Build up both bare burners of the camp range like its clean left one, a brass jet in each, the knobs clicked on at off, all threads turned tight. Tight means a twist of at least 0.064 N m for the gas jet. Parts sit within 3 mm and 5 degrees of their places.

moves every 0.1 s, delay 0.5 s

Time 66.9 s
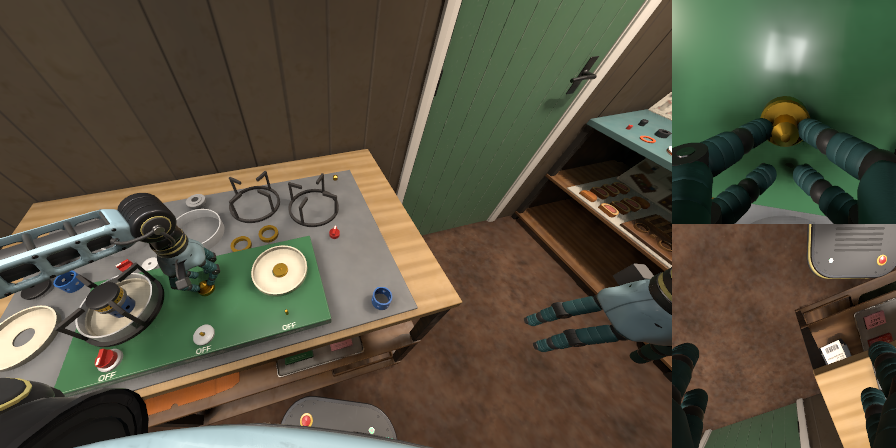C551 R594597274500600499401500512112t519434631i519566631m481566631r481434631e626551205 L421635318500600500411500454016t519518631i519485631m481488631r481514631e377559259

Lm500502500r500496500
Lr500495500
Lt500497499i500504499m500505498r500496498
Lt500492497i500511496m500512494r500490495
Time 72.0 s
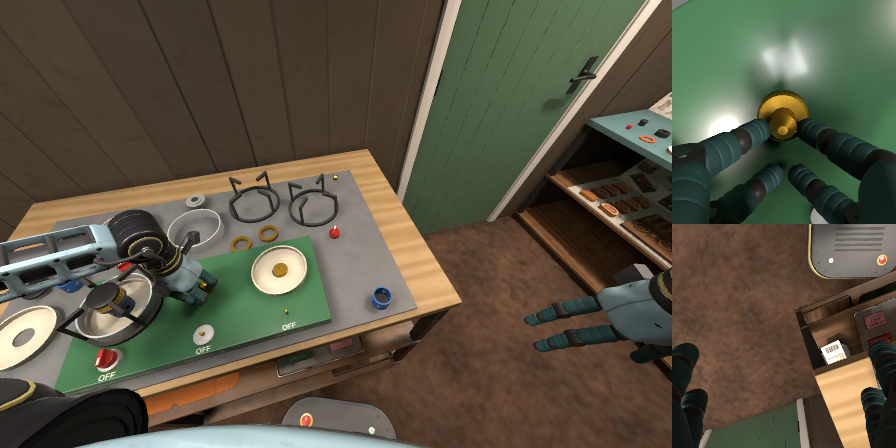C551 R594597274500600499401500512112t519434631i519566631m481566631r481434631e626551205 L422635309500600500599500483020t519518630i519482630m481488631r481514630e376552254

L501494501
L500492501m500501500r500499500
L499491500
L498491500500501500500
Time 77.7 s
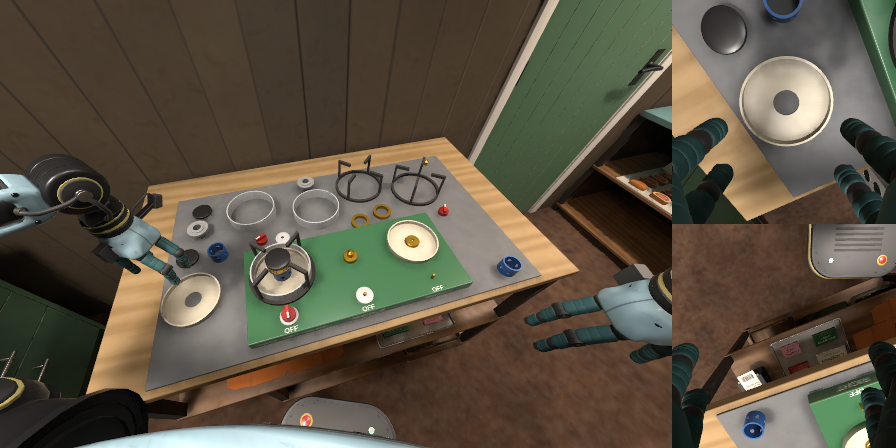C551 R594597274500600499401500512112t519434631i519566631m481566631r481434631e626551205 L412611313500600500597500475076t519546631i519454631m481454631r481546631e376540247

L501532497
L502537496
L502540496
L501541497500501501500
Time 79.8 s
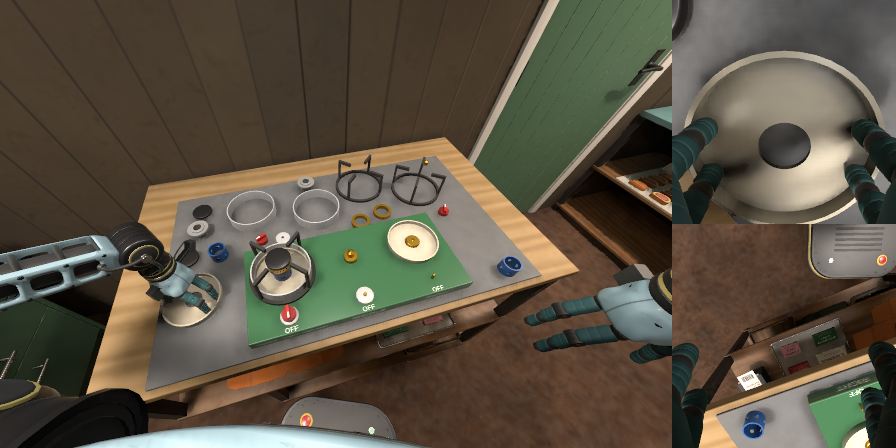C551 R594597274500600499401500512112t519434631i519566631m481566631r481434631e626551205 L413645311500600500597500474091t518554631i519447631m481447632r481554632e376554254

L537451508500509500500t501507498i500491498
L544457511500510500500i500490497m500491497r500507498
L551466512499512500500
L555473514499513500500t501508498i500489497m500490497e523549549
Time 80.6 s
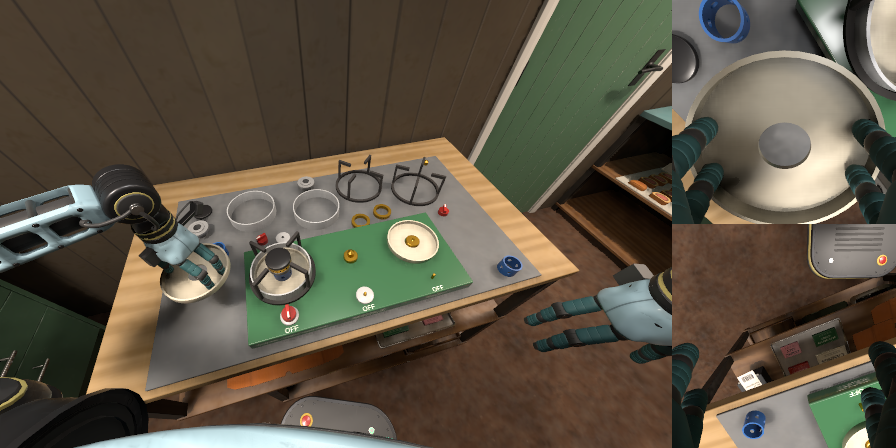C551 R594597274500600499401500512112t519434631i519566631m481566631r481434631e626551205 L430614316499600500592501461091t518554631i519447632m481447632r481554631e378558260

L562495514501514500500t501510497m500487497r500510498e541491548
L561497515501514500500i500486496e543487544
L561500515501514499500t501511497m500486497e545485539
L560502515501514499500i500485495m500485496r500511497e549490534
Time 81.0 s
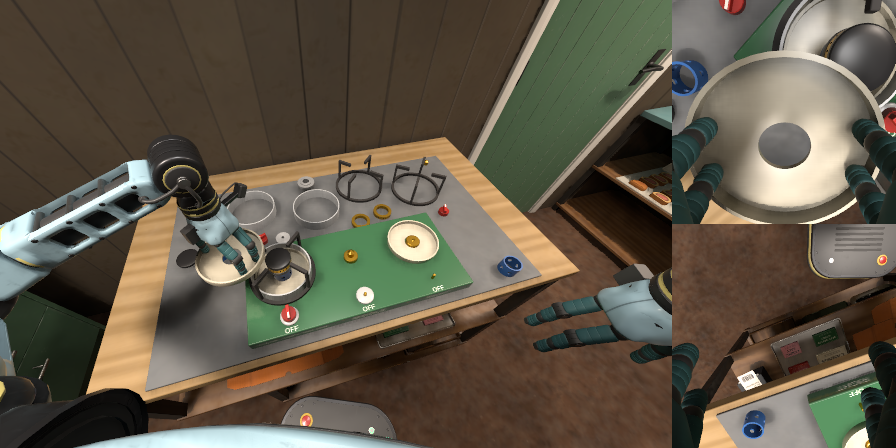C551 R594597274500600499401500512112t519434631i519566631m481566631r481434631e626551205 L454608321500600499583500445091t519554632i519447632m481447632r481554631e390571279

L560506514501514499500t501512497i500484495
L560509514501514499500m500484495r500512497
L558515514500514498500i500483495
L556521513500513498500t501513496m500483494r500513496
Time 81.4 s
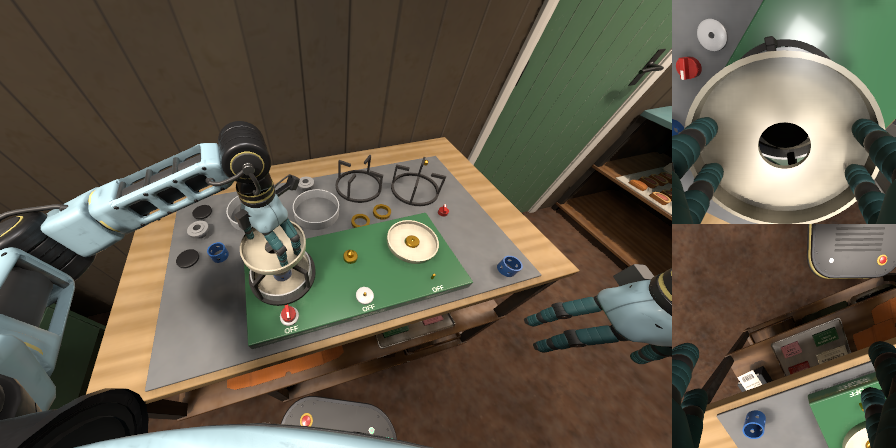C551 R594597274500600499401500512112t519434631i519566631m481566631r481434631e625551205 L473607326499600499574501433091t519554632i519447632m481447632r481554632e406568296

L548530511501511498500i500482494
L539537509501509499500t501514496i500481494m500482494r500514496
L525539506501506499500
L513535503t501515495i500480493m500481493r500515495
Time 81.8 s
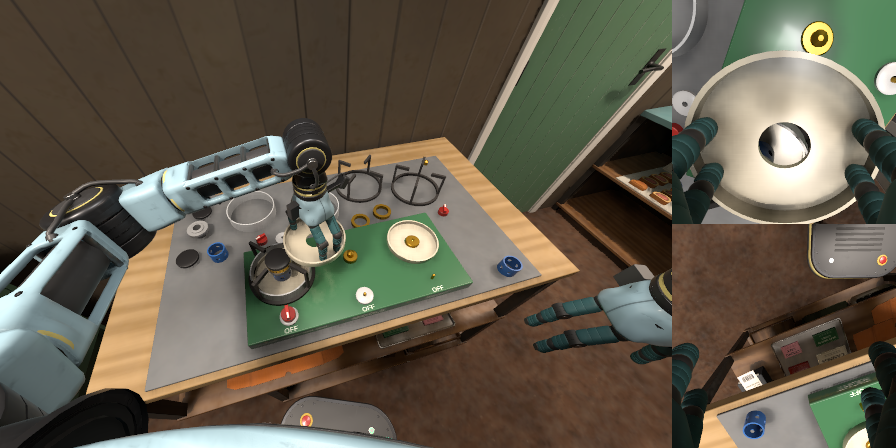C551 R594597274500600499401500512112t519434631i519566631m481566631r481434631e625551205 L495610332498600499561500421091t519554632i519447632m481447632r481554632e425567305

L504523500
Li500479493m500480493
Lt501516495m500479493r500516495
L498500499501500499500i500478493
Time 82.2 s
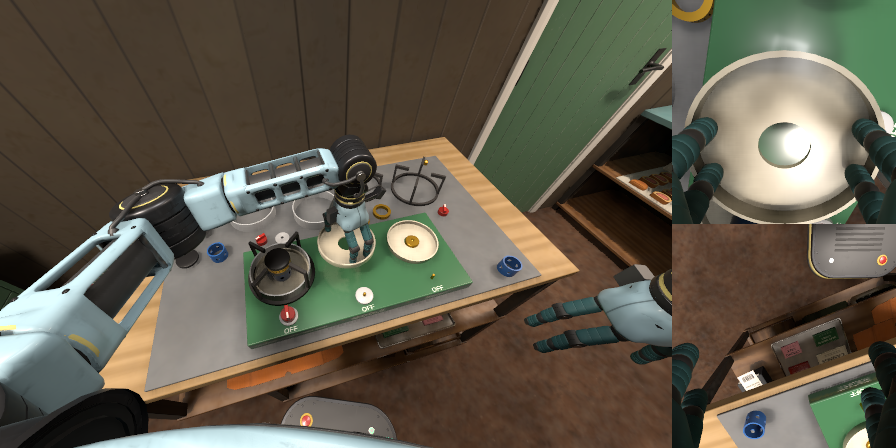C551 R594597274500600499401500512112t519434631i519566631m481566631r481434631e625551204 L510622335498600499551500414091t519554632i519447632m481447632r481554632e440570306

Lm500478493
Lt501517494i500477492r500517494
Lm500477492
L499500499t501518494i500476491r500518494
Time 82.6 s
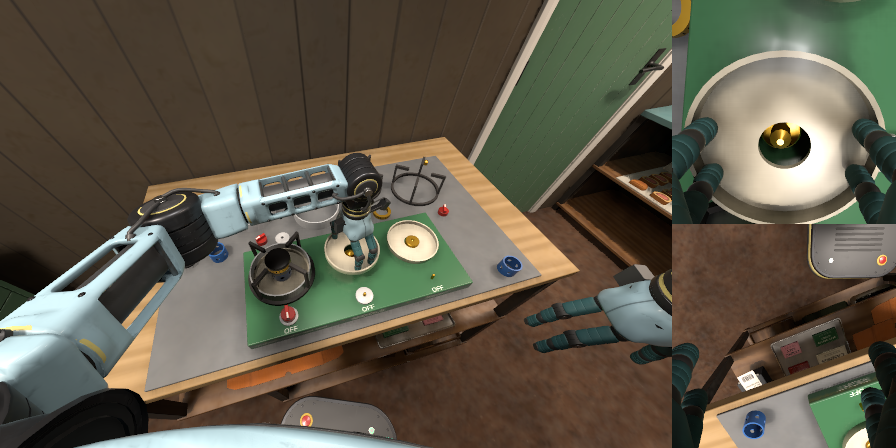C551 R594597274500600499401500512112t519434631i519566631m481566631r481434631e625551204 L512628335499600500550500414091t519554631i519447632m481447631r481554631e441572306

L498504500m500476492
L498508501t501519494i500475491r500519494
L498511501m500475491
L498512500500500499500t501520494i500474491r500520494
L498511500i500473491m500474491
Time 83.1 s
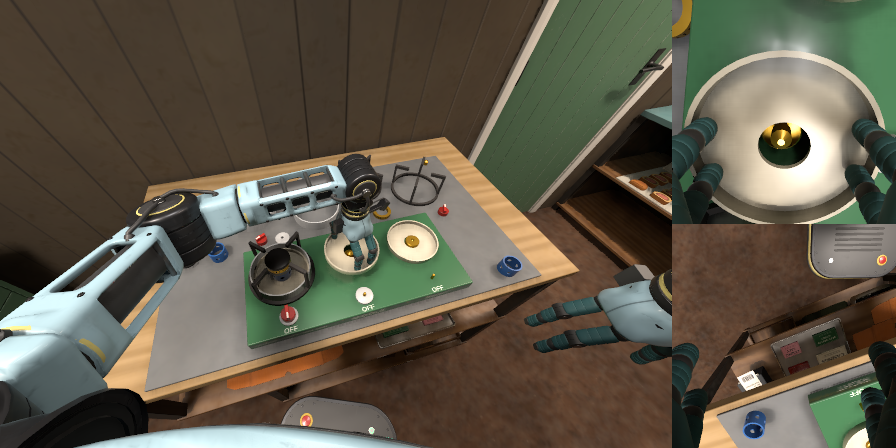C551 R594597274500600499401500512112t519434631i519566631m481566631r481434631e625551204 L511628336500600500550500414091t519554631i519446632m481446631r481554631e441572305

L498510499i500473489m500474490r500521493
L499508499t501521493i500472489m500473490r500521493
L499507499
L499506499i500471488m500472489r500522493
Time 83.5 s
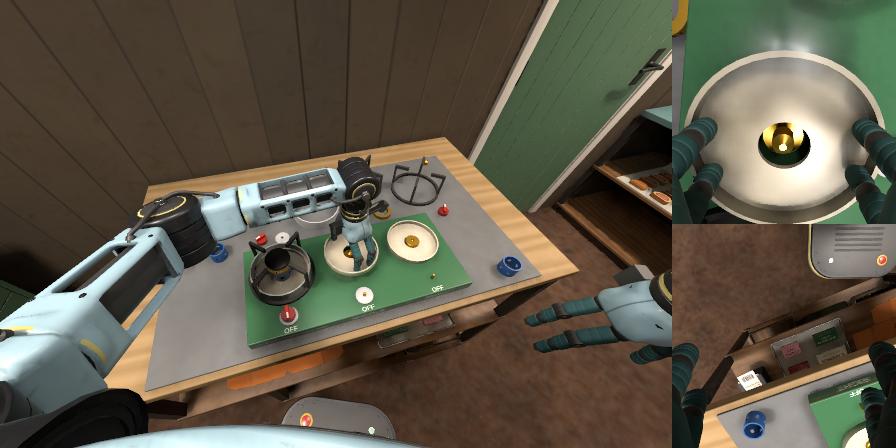C551 R594597274500600499401500512112t519434631i519566631m481566631r481434631e625551204 L511631336500600500550500414091t519554631i519446632m481446632r481554631e441574305

L499505499t501522492
Lm500471488r500523492
Lt501523492i500470487
Li500469487m500470488
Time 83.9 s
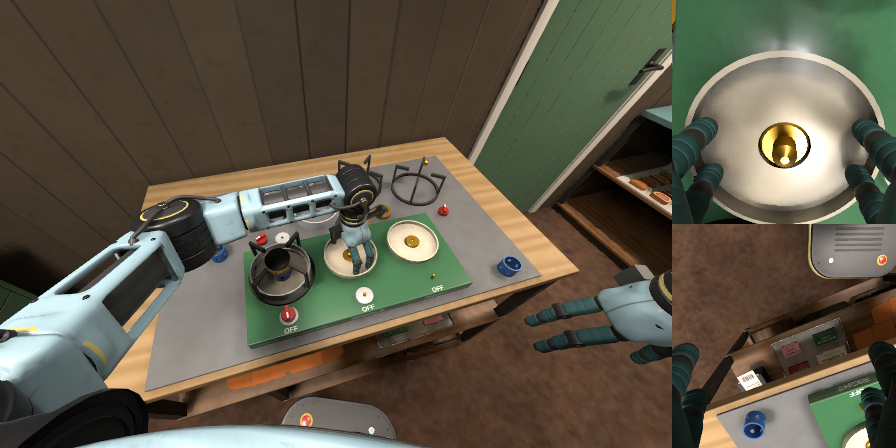C551 R594597274500600499401500512112t519434631i519566631m481566631r481434631e625551204 L511635336500600500550500413091t519554632i519447632m481446632r481554631e441575305

Lt501523491m500470487r500524491
Lt501524491i500468486m500469487
Lt500508497i500488496m500488496r500508497
Lt500493499i500505499m500506499r500493499
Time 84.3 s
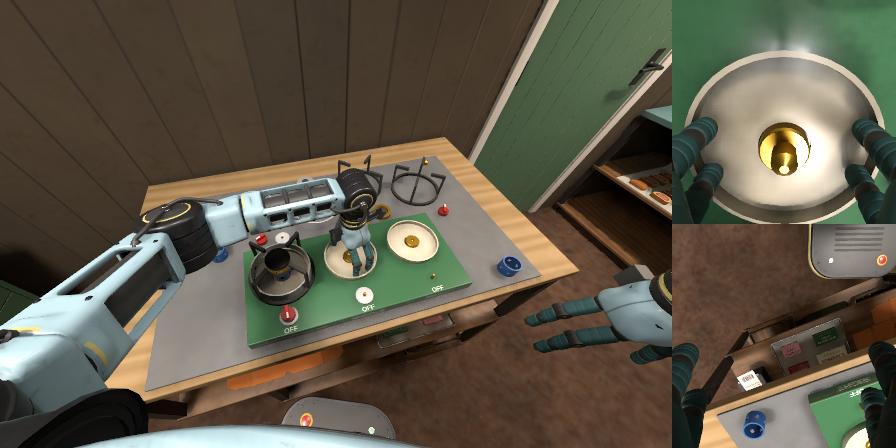C551 R594597274500600499401500512112t519434631i519566631m481566631r481434631e625551205 L511637336500600500550500413091t519554632i519447632m481447632r481554632e441576304

Lt500491499i500509499m500509499r500491499
Lt500498501i500505501m500505501r500496501
Lt500491501i500515501m500514501r500486501
Lt500496500i500504500m500504500r500496500
Li500506500m500506500r500494500
Lt500491499i500513499m500514499r500487499
Lt500500499i500499500m500499500r500501500
Lt500501500
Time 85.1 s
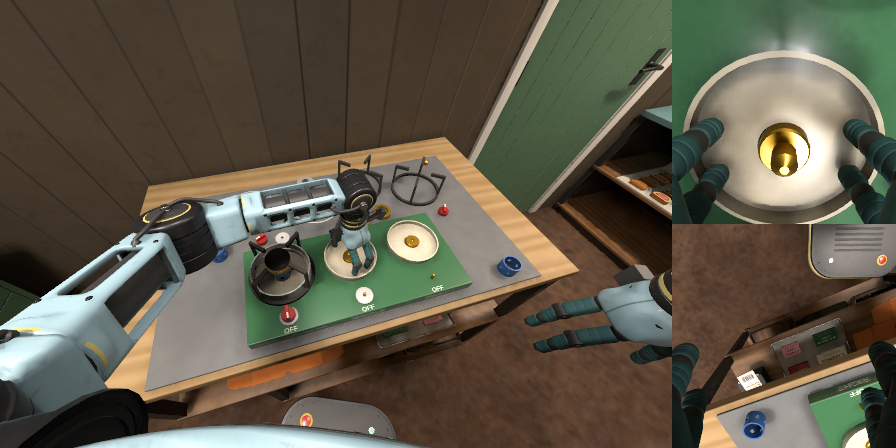C551 R594597274500600499401500512112t519434631i519566631m481566631r481434631e625551205 L511637336500600500550500414080t518549631i519452631m481452631r481548631e441576304

Lm500491499
Lt500502500m500493499
Lt500501500m500498499
hold
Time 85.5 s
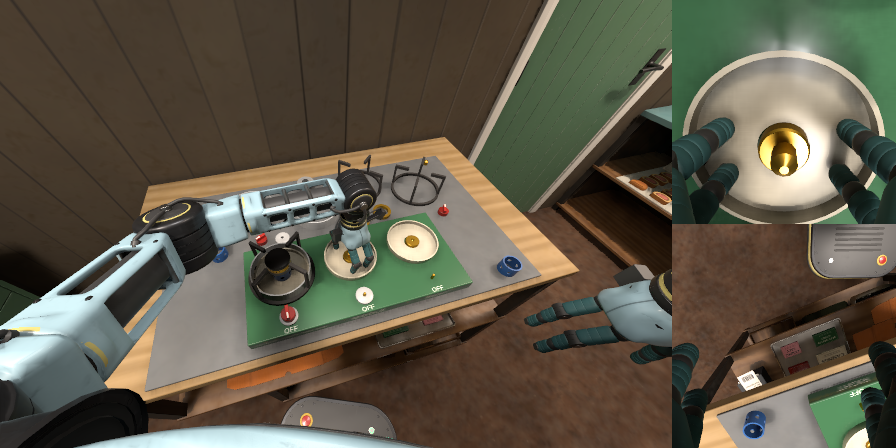C551 R594597274500600499401500512112t519434631i519566631m481566631r481434631e625551205 L511637336500600500550500414061t519540631i519463632m481463631r481537632e441576304

Lm500501500
hold
L498500500
hold
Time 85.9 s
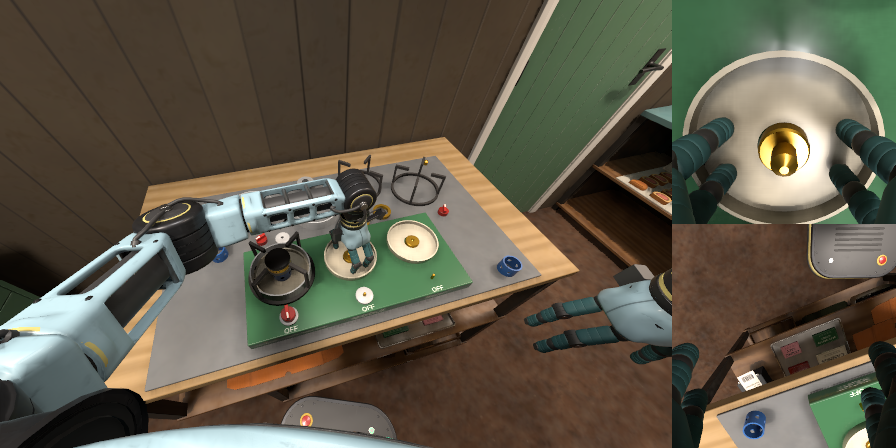C551 R594597274500600499401500512112t519434631i519566631m481566631r481434631e625551205 L511637336500600500550500414069t519543631i519458632m481455631r481543632e441576304

hold
Li500499499
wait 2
L498489499r500501499
L497477499
L493462502
L488454504t500494500i500507500m500507500r500494500
L477451510t500488500i500513500m500513500r500487500
L466455515t500488500i500513500m500513500r500487500
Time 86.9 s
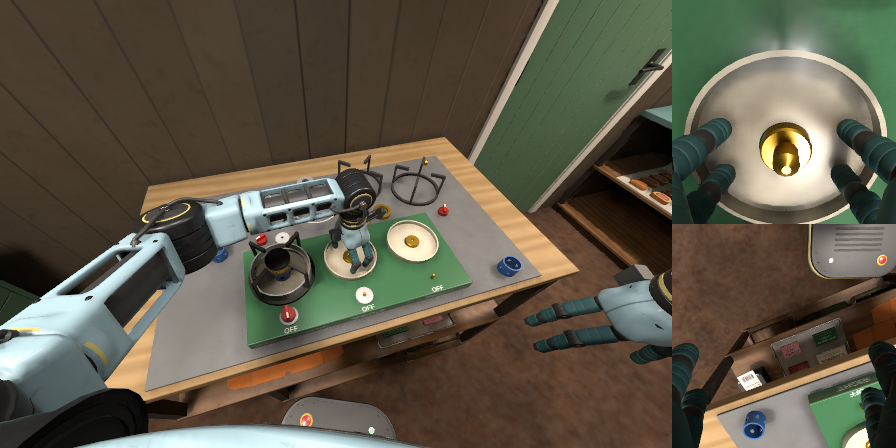C551 R594597274500600499401500512112t519434631i519566631m481566631r481434631e625551205 L511636336500600500550500414071t519544631i519457631m481456631r481543631e441575304

L454466520t500488500i500512500m500512500r500488500
L448478523t500488500i500512500m500512500r500488500
L444489525t500488500i500512500m500512500r500488500
L443498525t500498500i500503500m500503500r500497500
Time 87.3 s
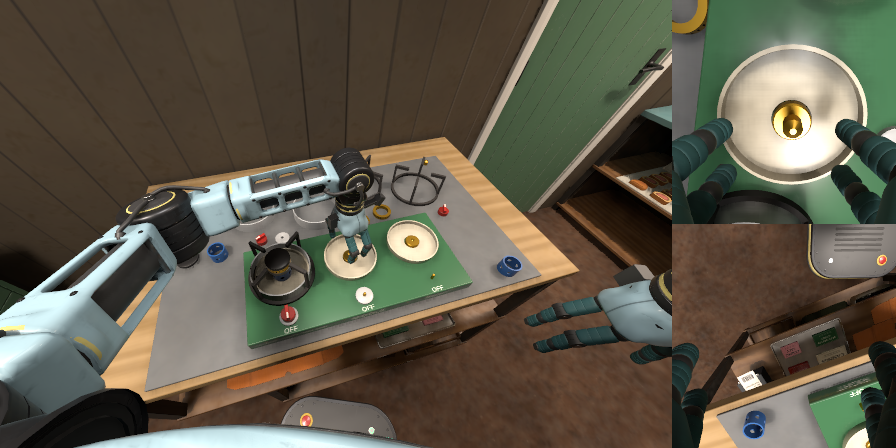C551 R594597274500600499401500512112t519434631i519566631m481566631r481434631e625551205 L507621338501600501550500414061t519538631i519462631m481461631r481539631e436569306

L442505525500500501500t500494498i500510498m500510498r500490498
L442509525t500498500i500502500m500502500r500498500
L443512525t500493499i500509498m500509498r500491498
L444514525t500500501i500500501m500500501r500500501
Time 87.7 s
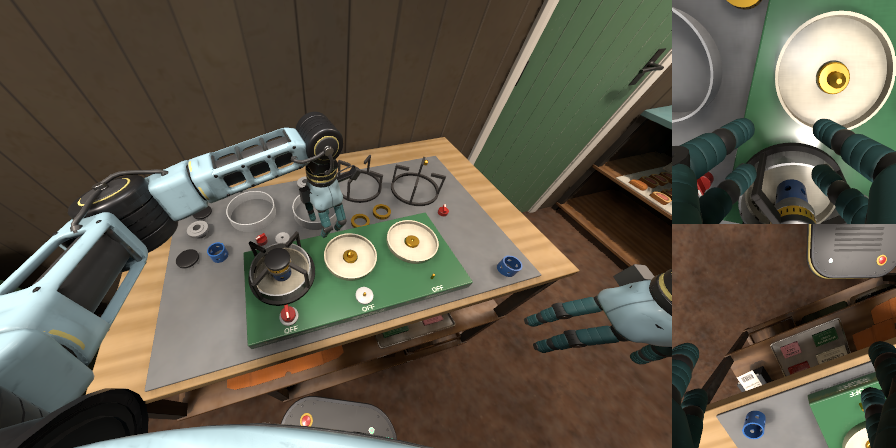C551 R594597274500600499401500512112t519434631i519566631m481566631r481434631e625551204 L490612346501600500550500413031t519523631i519476631m481475631r481525631e425564305

L445517525t500497499i500506499m500506499r500494499
L445519524t500502500i500497501m500498501r500502501
L449524523t500501501
L454528520t500502501
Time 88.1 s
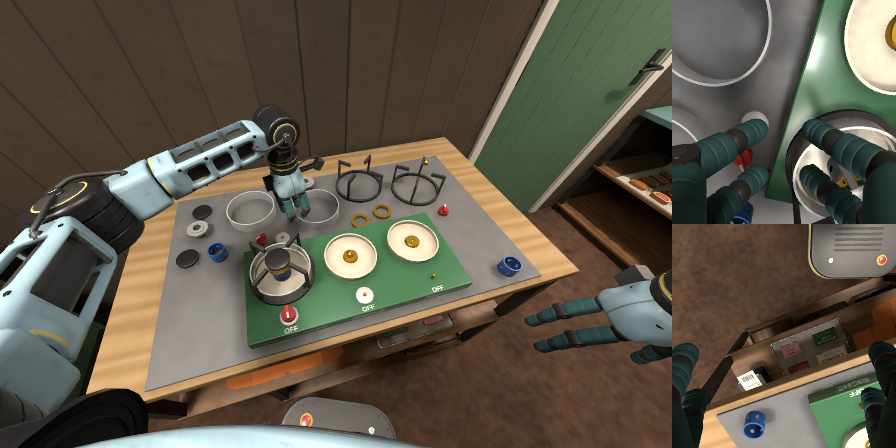C551 R594597274500600499401500512112t519434631i519566631m481566631r481434631e625551204 L470615356500600500550500413020t519519631i519482630m481481630r481519630e415564302

L467530514
L479528508
L491519503
L497509501
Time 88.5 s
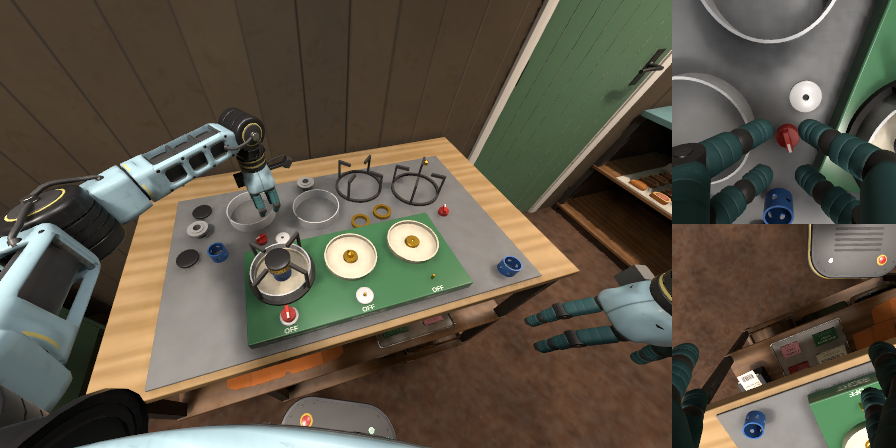C551 R594597274500600499401500512112t519434631i519566631m481566631r481434631e625551204 L451621365501600499550499414019t519518630i519483630m481483630r481517630e411565299

hold
hold
hold
hold
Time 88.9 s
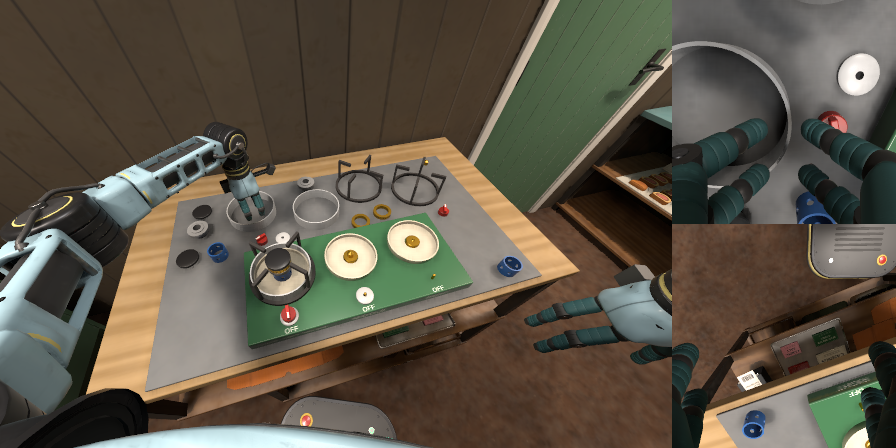C551 R594597273500600499401500512112t519434631i519566631m481566631r481434631e625551204 L442631369500600499550499413022t519519631i519481631m481482631r481519631e412568299

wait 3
L503505497
L505511496
L506518496
L503522497
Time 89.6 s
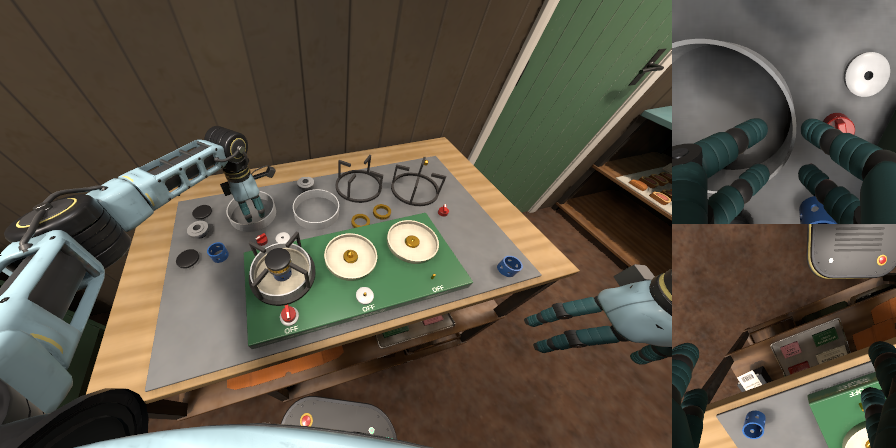C551 R594597274500600499401500512112t519434631i519566631m481566631r481434631e625551204 L442632369500600500550500413022t519519631i519481631m481482631r481519631e412568299

L501520498
L500516498t500495500i500504500m500504500r500496500
L500509499
L500504499t500495500i500504500m500504500r500496500
Lt500495500i500504500m500504500r500496500
